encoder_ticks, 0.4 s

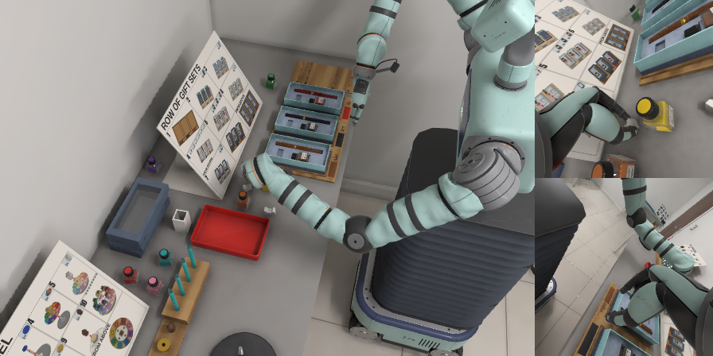R joints 132 56 -137 130 -17 6 110, 358 -79 148, -1 0 -100, 9 100 0, 23, tips 12 15 105, 13 64 106, 5 36 62. L joints 48 23 -16 71 72 -83 -3, 612 144 20, 0 0 -100, -68 73 0, 5, tips 13 -26 104, 13 -50 105, 6 -37 55. Torso joints 238. Base. Camera 329 938 1142, 17 -58 -79, -96 -28 0
3547,2683,490,3529,1859,2114,3298,23,12,15,105,13,64,106,5,36,62,2591,2306,1863,2856,2869,1107,2015,5,13,-26,104,13,-50,105,6,-37,55,238,0,0,2048

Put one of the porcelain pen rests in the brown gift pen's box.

3547,2684,489,3530,1859,2114,3298,23,13,14,105,13,64,106,5,36,62,2607,2311,1846,2967,2837,1025,2224,0,14,-37,101,15,-38,101,6,-37,53,239,0,0,2048
